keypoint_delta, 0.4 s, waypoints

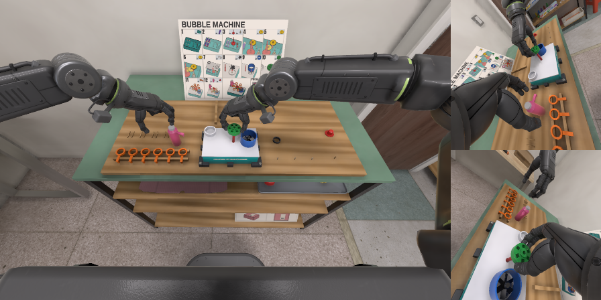R 27 393 361, 0 100 0, -94 0 35, 34, tips 12 15 104, 20 62 105, 6 62 105, -9 36 47, -18 35 43. L -187 363 343, 1 100 0, -86 1 -51, 57, tips 13 -5 104, 20 -74 105, 5 -74 105, -8 -34 56, -18 -33 50. Base. Head 0 54. Camera 523, 0 82 58, 100 0 0

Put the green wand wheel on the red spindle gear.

R499517505487500496515501486t501515497i499492499m499493498r500500500l500500500 L500500500496500497504500502t500500500i500500500m500500500r500501499l500500500 B500500500
